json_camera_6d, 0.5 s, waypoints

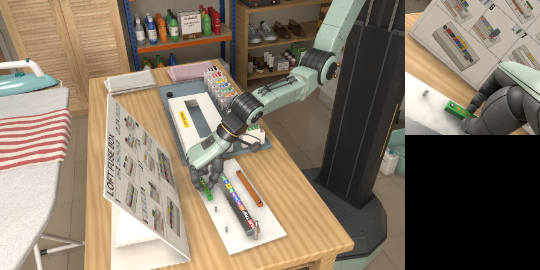R 7 147 1002, 1 81 58, -96 17 -22, 1, tips 20 42 148, 22 69 150, 8 54 76, -13 52 67. Base. Camera 735, -5 -81 -59
{"arm": {"position": [0.007, 0.147, 1.002], "rotation": [0.275, 0.558, -0.783, -0.961, 0.165, -0.220], "gripper": 0.001, "thumb": [0.020, 0.042, 0.148], "index": [0.022, 0.069, 0.150], "middle": [0.008, 0.054, 0.076], "ring": [-0.013, 0.052, 0.067]}, "base": [0.000, 0.000, 0.000]}

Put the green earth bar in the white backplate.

{"arm": {"position": [0.008, 0.148, 1.003], "rotation": [0.275, 0.558, -0.783, -0.961, 0.165, -0.220], "gripper": 0.001, "thumb": [0.020, 0.041, 0.148], "index": [0.021, 0.070, 0.150], "middle": [0.008, 0.054, 0.076], "ring": [-0.013, 0.052, 0.067]}, "base": [0.000, 0.000, 0.000]}
